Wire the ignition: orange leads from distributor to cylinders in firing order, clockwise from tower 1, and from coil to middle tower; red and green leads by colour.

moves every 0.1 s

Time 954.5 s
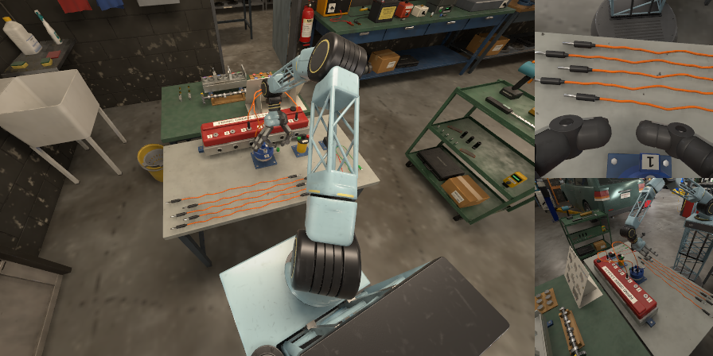C555 R508693435510584447403496477021t500477658i530625657m500521660r470625656e538568387

R527515493513533504500
R527515492513533502500
R526516492513533501500
R524516492514533499500
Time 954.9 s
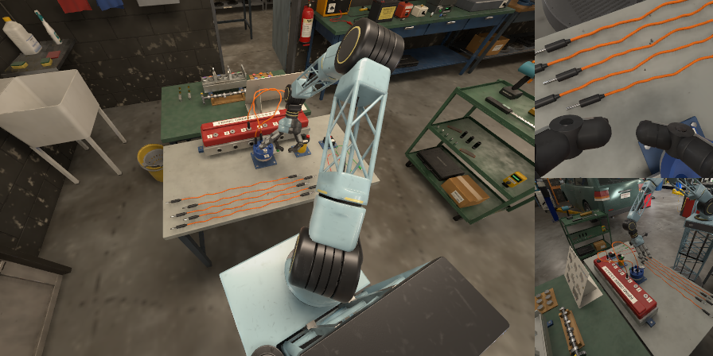C555 R518699433487592464402495521021t500477658i530625657m500521660r470625656e552558379

R524517492514533498500
R522517492513532496500
R521517493512532495500
R519518493512532493500
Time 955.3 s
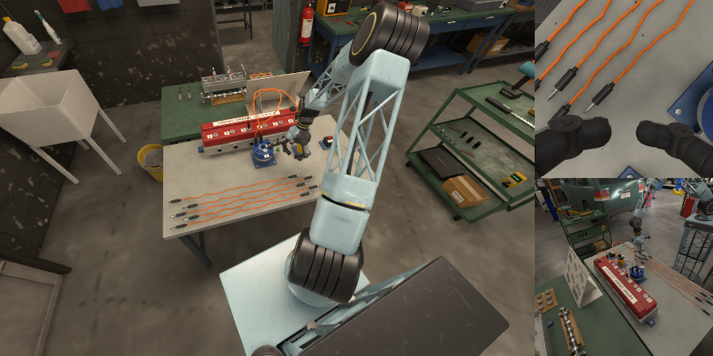C555 R526706431481597487421493561021t500477658i530625657m500521660r470625656e557549370

R517519493511533492500
R515520494510532491500
R513520495508531490500e462493504
R511521495507529490500e458499509
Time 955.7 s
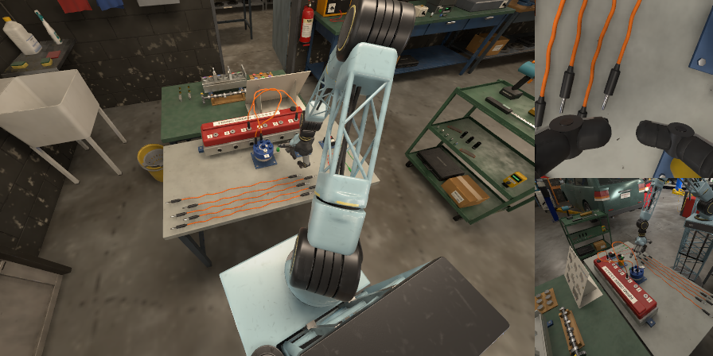C555 R532715429492600506454491588021t500477658i530625657m500521660r470625656e547544369

R508523497506524491500e457506513
R505526498504518492500e459513516
R503527498502510495500e469517517
R501526499e482518516
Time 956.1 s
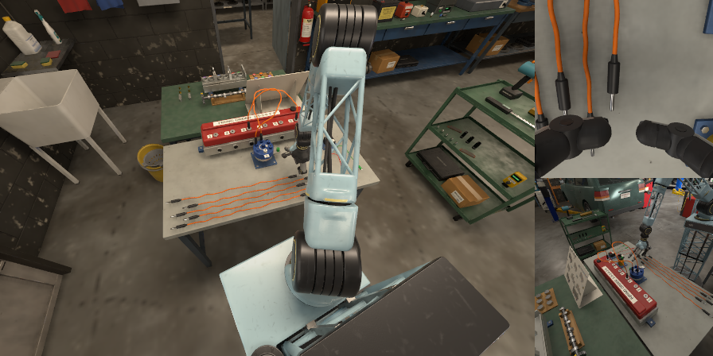C555 R535725428502599511474490596021t500477658i530625657m500521660r470625656e534548375

R500518499500500499500e492513511
hold
R499501500
hold
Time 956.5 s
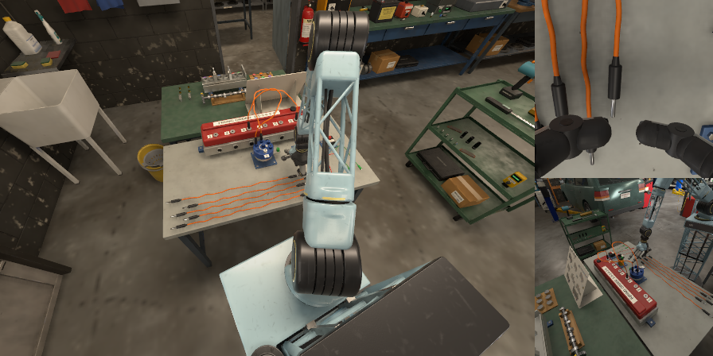C555 R535728429502599511474490596021t500477658i530625657m500521660r470625656e532552378

hold
R495506498
R490512496500501500500
R485516494
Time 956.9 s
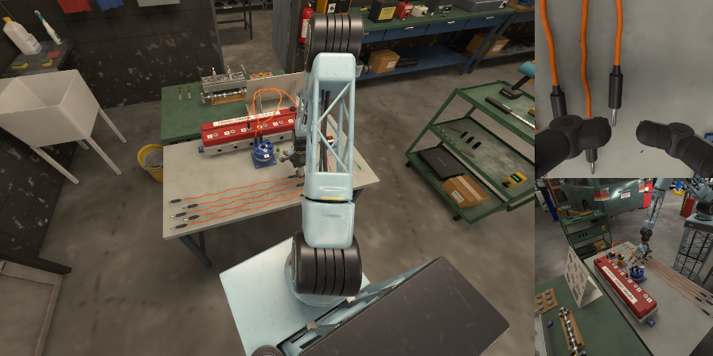C555 R532731428502599511475490596021t500477658i530625657m500521660r470625656e530553379

R484515494500501500500
R485515493500501500500
R487515495
R492517497
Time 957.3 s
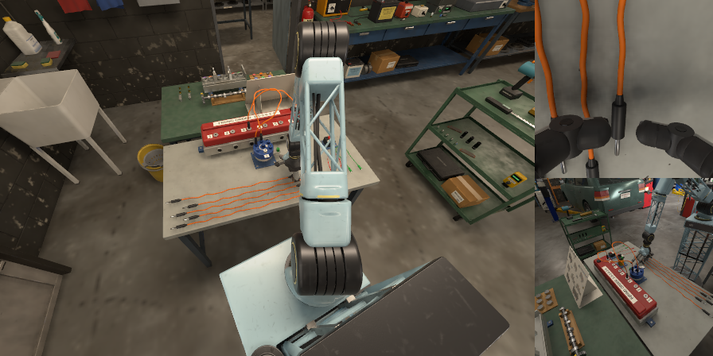C555 R526737425503599511476490596021t500477658i530625657m500521660r470625656e524557382

R497518499
R500517500
R499513500
R499509500
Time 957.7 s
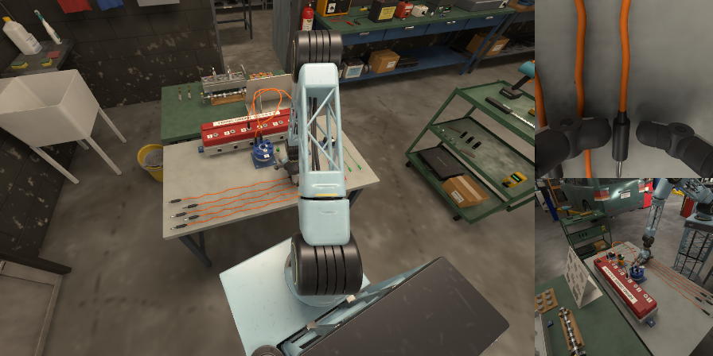C555 R526743425503599511476490596021t500477657i530625657m500521660r470625656e523563385

R499506500
hold
Rt500500501
R499503501501501500500
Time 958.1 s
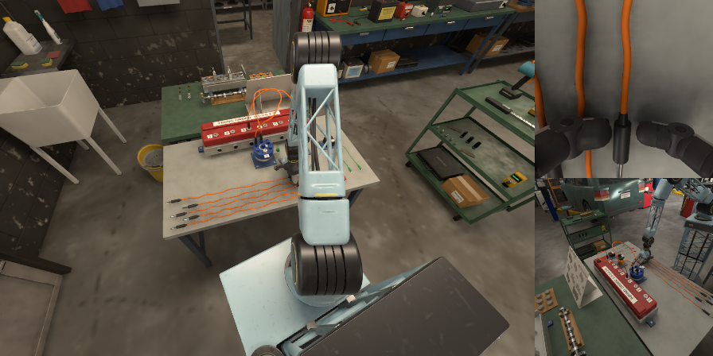C555 R526744425503599510475491596020t500477657i530625657m500521660r470625656e523564386

hold
Rt500499502
hold
Rt500500502m500499500
Rt500504501m500496500
Rt500505500m500495500
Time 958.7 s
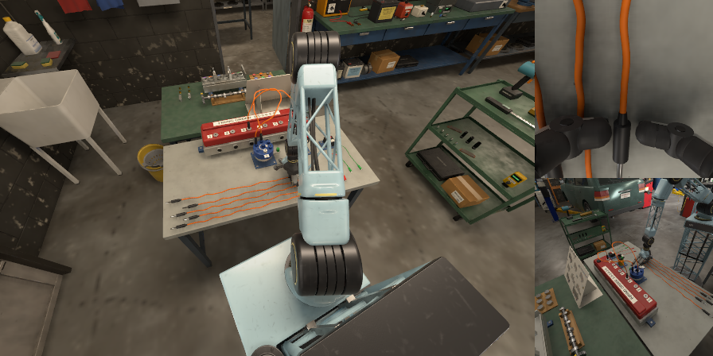C555 R526744425503599510476491597019t500477658i530625657m500520660r470625656e522564386

Rt500501500m500495500
Rt500499500m500495500
Rt500498501m500495500
Rm500495500
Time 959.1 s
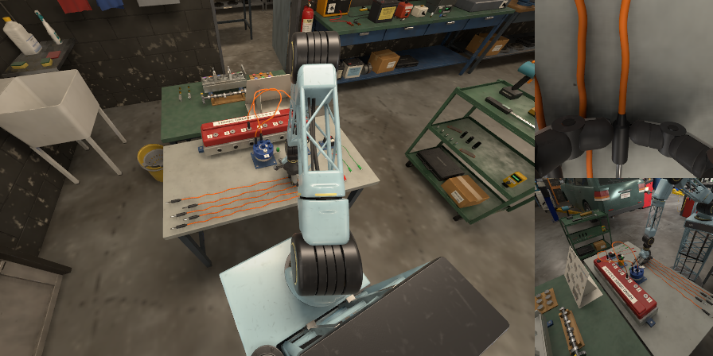C555 R526744425503599510476491597012t500479657i530625657m500514660r470625656e522564386

R501503500t500506498i500498502m500491495r500497503
Rt500514494i500495504m500480487r500494506
Rt500521489i500491507m500472479r500493506
R500502501i500492506m500472480r500492506
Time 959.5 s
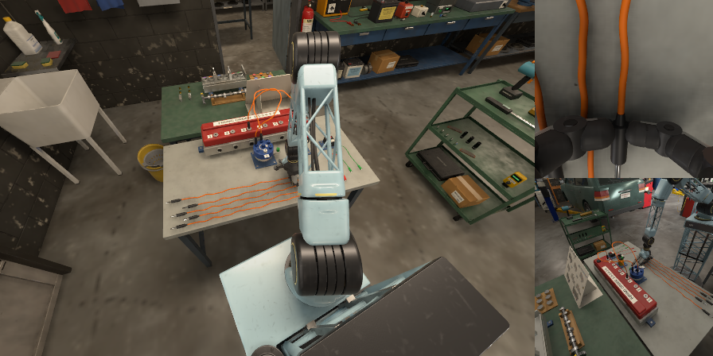C555 R526744425503599510476491597007t500481656i530620661m500511659r470620661e522564386

R500493501t500518491i500492506m500473482r500492506
R500479501t500519490i500492505m500472481r500492506
R499461500501506500500i500492505m500471479r500492505
R497447497501515500500t500519488i500492505m500470478r500492505
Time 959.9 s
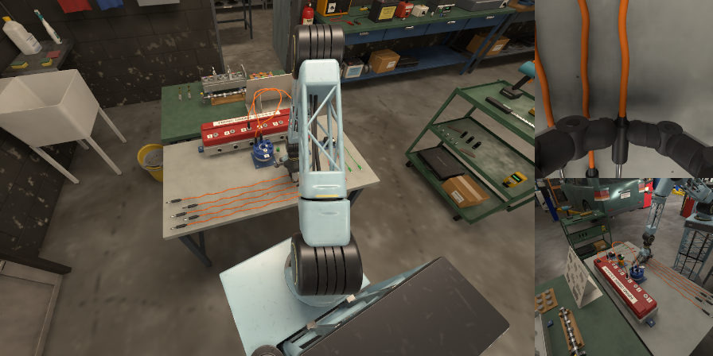C555 R526736425503599511479490597007t500482657i530609668m500512660r470610668e522557382

R494440498502523502500i500492505r500492505
R492441499503528505500i500492505r500492505
R492445502507529509500i500491504r500493504
R491451503511527512500
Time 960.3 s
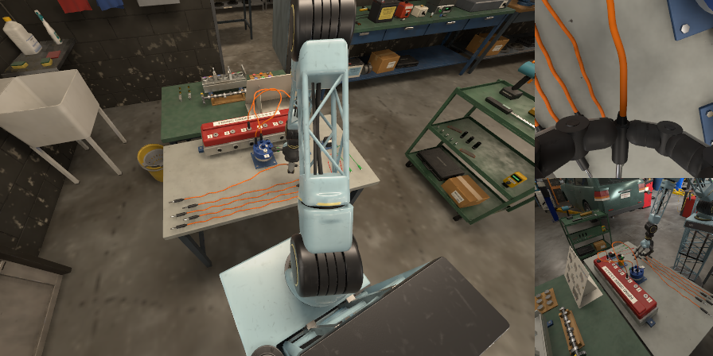C555 R523713425501599516515484598007t500482657i530600674m500512660r470601674e520539367

R491456505515523514500i500495502
R489460507517519513500
R488462510519517512500
R485463513520517512500i500499501r500498500e538485476
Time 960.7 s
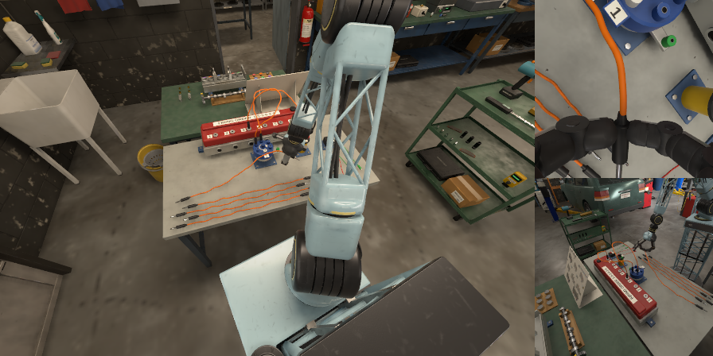C555 R518696428492592538545469584007t500482657i530595676m500512660r470599675e534528354

R485464517520516513500e534490481
R483465520521514513500r500498501e529495487
R483467523521513513500r500498501
R482469526521512514500
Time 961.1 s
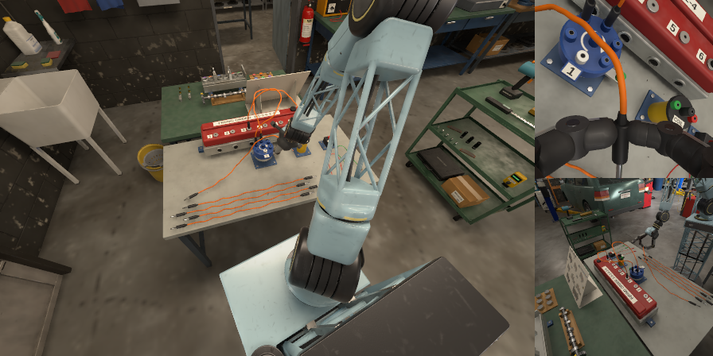C555 R512682436489576564567458561007t500482657i530595676m500512660r470596676e544525348

R481473530520511516500
R480477533520510517500
R479482535520508519500
R479487535520507522500
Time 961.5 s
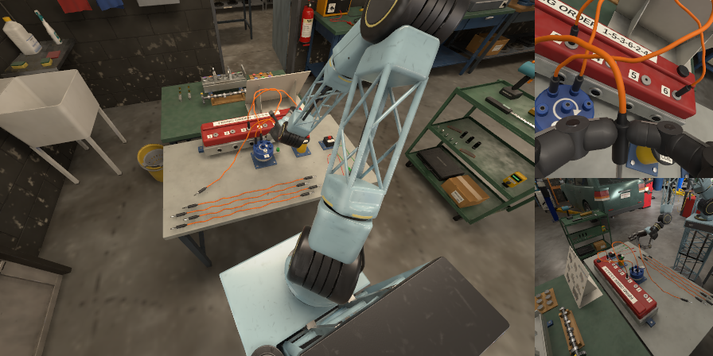C555 R504671449486554583584462539007t500482657i530595676m500512660r470595676e553531354

R481495536520503524500e534551543
R482504536521499526500e524558548
R484514532520496526500e512563551
R487525525517496524500e502566551
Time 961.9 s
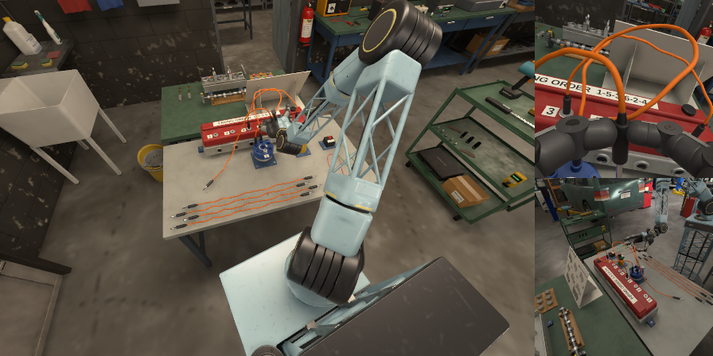C555 R497670463474524593594484530007t500482657i530594676m500512660r470595676e562551370

R489532520515497521500e494568549
R492540515511498515500e491566542
R494546510506499508500e494559533
R497543504
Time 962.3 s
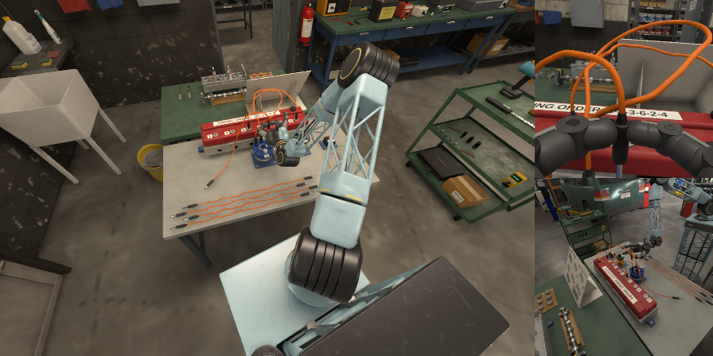C555 R494684469468504595595500532007t500482657i530594676m500512660r470595676e560575386

R499535501
R499522500
R500510500
hold
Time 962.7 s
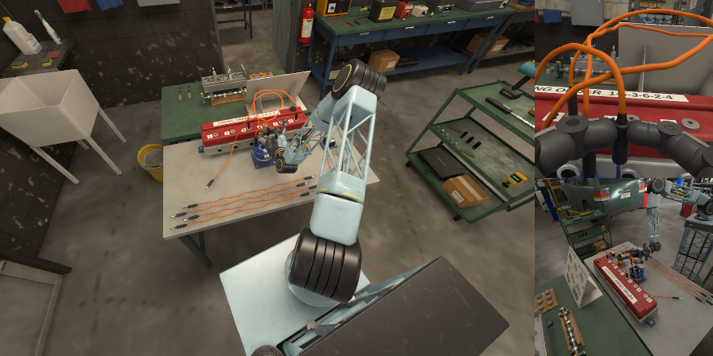C555 R493694470468504595595500532007t500482657i530594676m500512660r470595676e559585391

hold
R501500500
hold
hold
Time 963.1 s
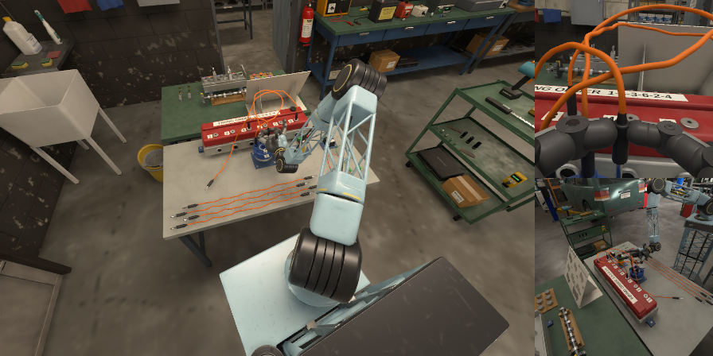C555 R494694470468504595595500532007t500482657i530594676m500512660r470595676e559585391

hold
hold
R500502498
R500503497
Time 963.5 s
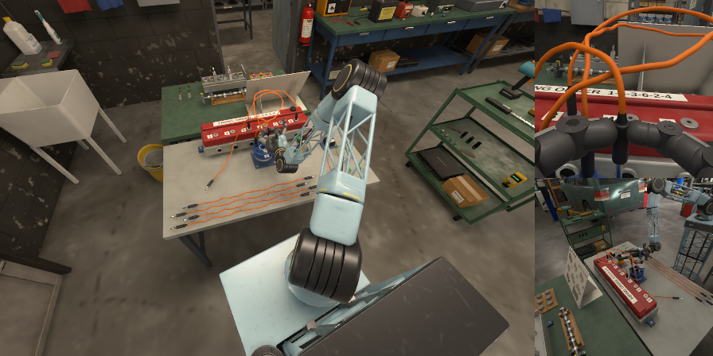C555 R494695470468504595595500532007t500482657i530594676m500512660r470595676e559585391

R501504497
R501504498
R501505499
R499505500
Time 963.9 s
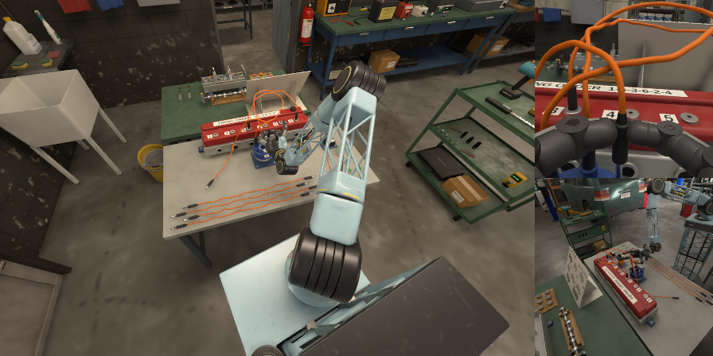C555 R494697469468504595595500532007t500482657i530594676m500512660r470595676e560587391

R498505501
R498506501
R499506502
R500506501
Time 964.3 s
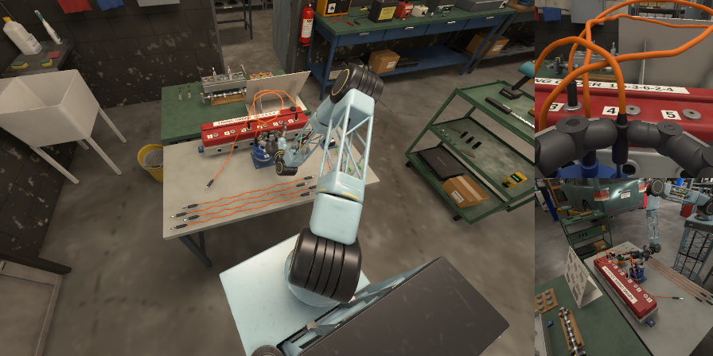C555 R494699469468504595595500532007t500482657i530594676m500512660r470595676e559589392

R500506500
R500506499
R500506499
R500506500
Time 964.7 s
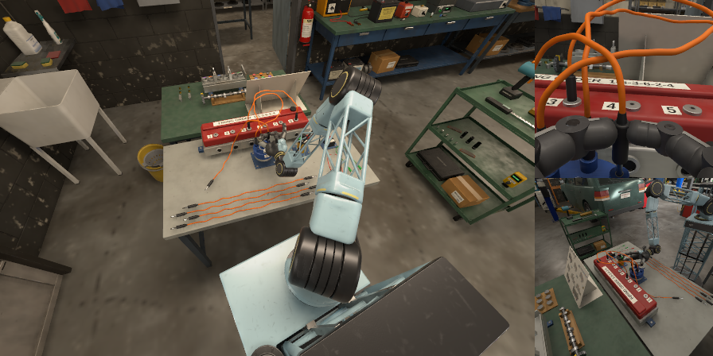C555 R494701469468504595595500532007t500482657i530594676m500512660r470595676e559592393

R500507500
R500508500499500500500
R500509499
R499508499
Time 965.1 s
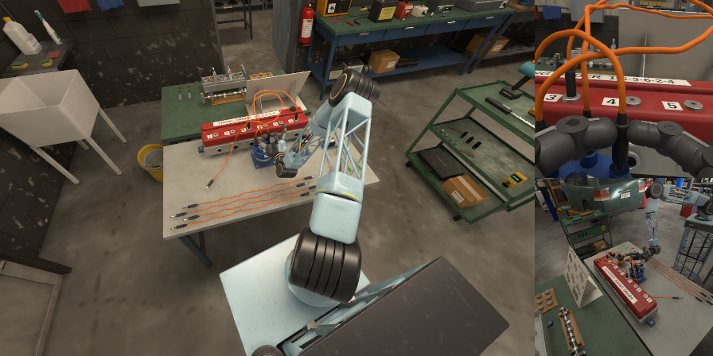C555 R494703469468504595595500532007t500482657i530594676m500512660r470595676e559593393

R499509500
R500511500
R500512499
R500514499
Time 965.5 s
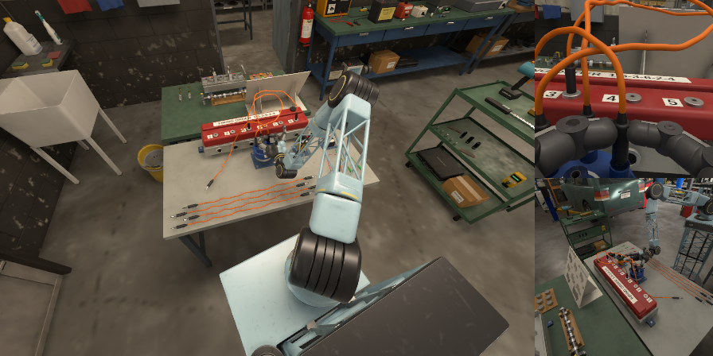C555 R494705470468504595595500532007t500482657i530594676m500512660r470595676e559595394

R499511500
R499510499
R499509500
hold
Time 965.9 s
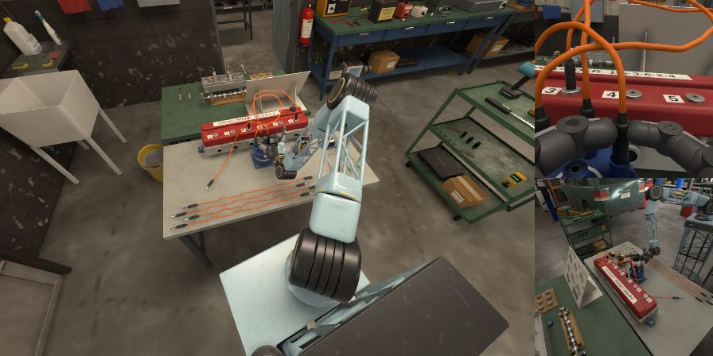C555 R494706470468504595595500532007t500482657i530594676m500512660r470595676e559597395

hold
hold
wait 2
R500505500t500510495m500483491
R500501499t500499500m500499500
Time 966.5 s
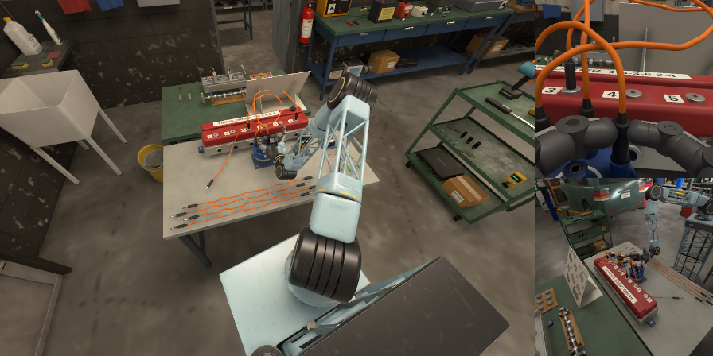C555 R494706470468504595595500532007t500482657i530594676m500512660r470595676e559596395

R501500496m500500501
R502499492m500500499
R505495485t500499500m500500499
R507489479m500501499
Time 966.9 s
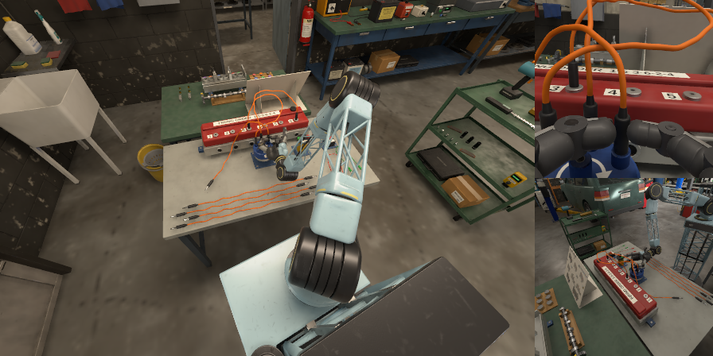C555 R495705465468505595595500532009t500481657i530594676m500513660r470595676e560595393

R509473476t500495500i500511494m500507500r500511494
R508458475i500517491m500508500r500517491
R505448474498501499500i500517490m500506500r500517490
R500448473496502498500t500499501i500516489r500516489
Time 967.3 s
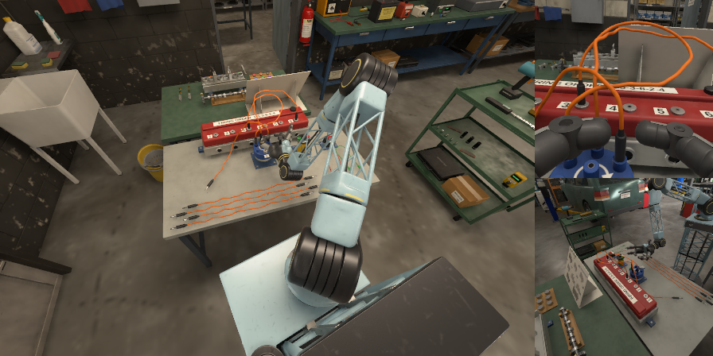C555 R498689455469507595595500531021t500476657i530611667m500520660r470612667e563580387

R490459476491505497500i500514490r500513490e492442473
R479474478485508495500i500511492r500510492e480447476
R472484479481509494500r500506495e467447476
R467491479481509494500i500502498e457453480
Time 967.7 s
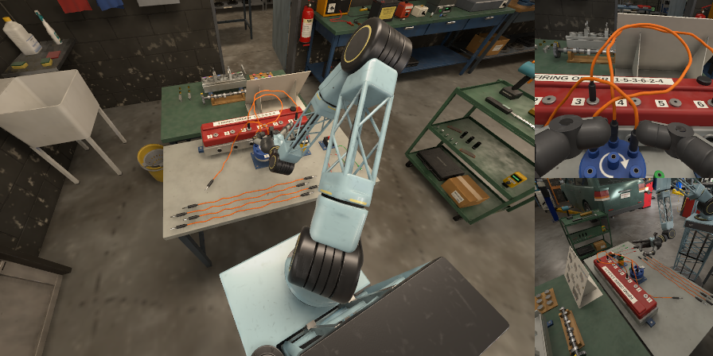C555 R491679446480527594598499521021t500476658i530623658m500521660r470624658e556558377

R464499480481509495500e454462483
R462505482480510495500i500502498e452470486
R460507483480510496500i500503497
R458509482481510497500
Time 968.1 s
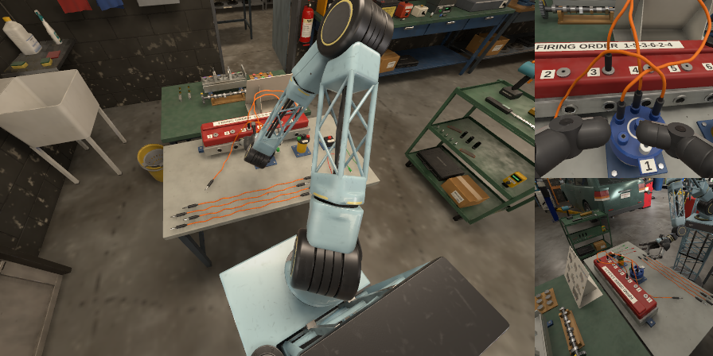C555 R476681438494551586600497509021t500476658i530622659m500521660r470624657e538545372

R457512483481509497500
R457514484480509497500i500504496
R456515484480509498500e465500500
R455517484480510499500e481515513
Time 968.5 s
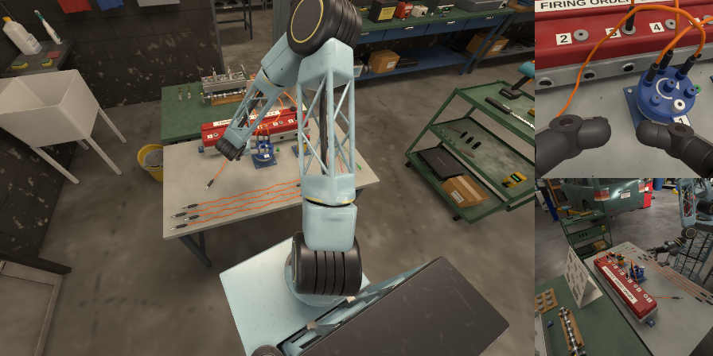C555 R459687431505571570600495498021t500476658i530622659m500521660r470624657e522542370

R454520484479510500500e491529524
R452524484478511501500e488534527
R449526483477512502500e480537526
R447529482476513502500e477544528
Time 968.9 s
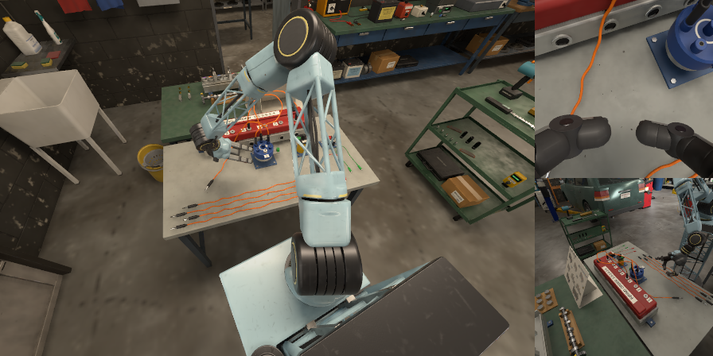C555 R439697424514589544598493483021t500476658i530622659m500521660r470624657e516555380

R447532483474513503500
R451537484473514505500e475550525
R455540486473514507500e469542517
R462542489477513507500e471539513
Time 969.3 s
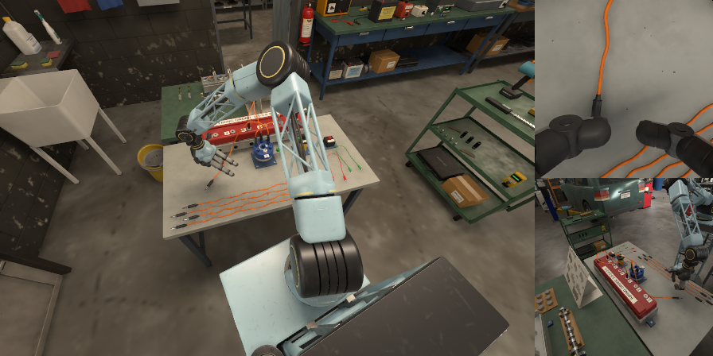C555 R420712416513599507594490468021t500476658i530622659m500521660r470624657e504574389

R471542492481511506500e482544515
R484541495487507505500e493544515
R494535499494504503500e498533511
R500524500
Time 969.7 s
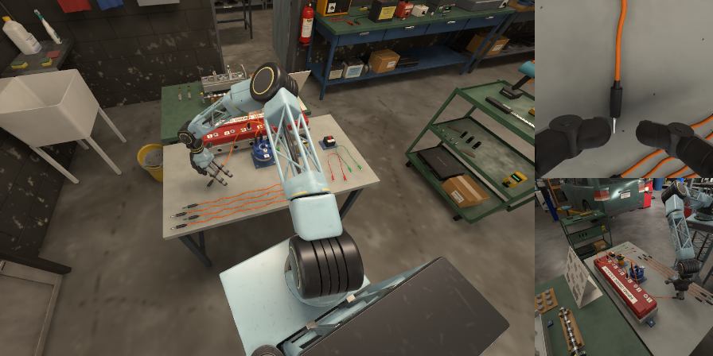C555 R413727414508599491591489461021t500476658i530622659m500521660r470624657e498590394

R500511499
hold
hold
R502500501
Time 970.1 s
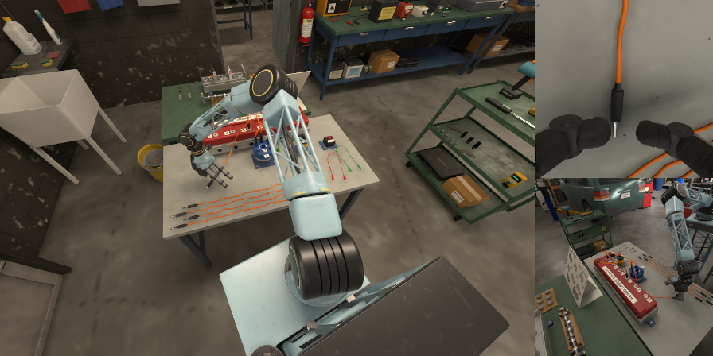C555 R413728414508599491591490461021t500476658i530622659m500521660r470624657e498591395

hold
hold
R500508502
R501516503500501500500
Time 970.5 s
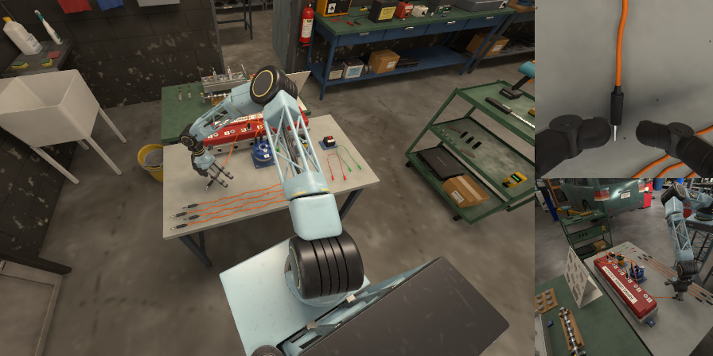C555 R413730415508599491591490461021t500476658i530622659m500521660r470624657e498592395

R501522504499502500500
R501521505500503500500
R501521503
R501520501
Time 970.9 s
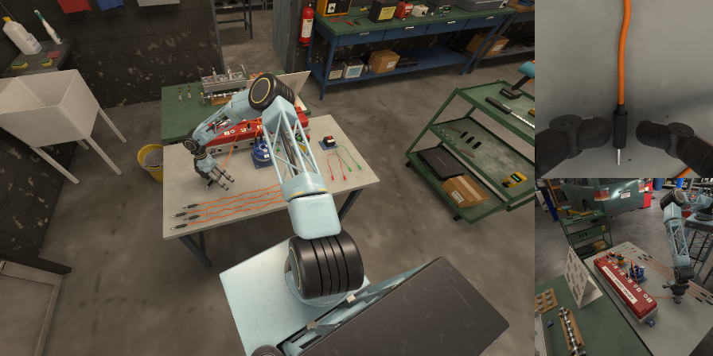C555 R414739416508599491590489458021t500476658i530622659m500521660r470624657e497598396

R500517500
R500513501
R500509500
R500506499
